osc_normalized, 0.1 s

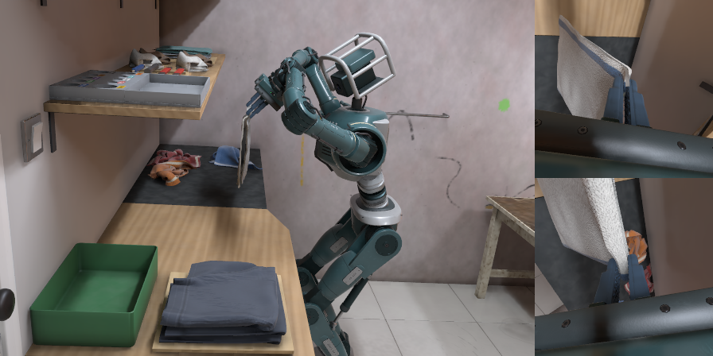R 415 -91 1173, 67 1 -75, 75 1 67, 12. L 416 91 1180, 67 -8 -74, 74 0 67, 5. Base. Camera 434 1847 1516, -5 -95 -31, -100 3 6

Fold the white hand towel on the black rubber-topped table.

[0.000, 0.000, 0.000, 0.000, 0.000, 0.000, 0.88, 0.001, 0.001, 0.003, 0.000, 0.000, 0.000, 1.00, 0.000, 0.000, 0.000]
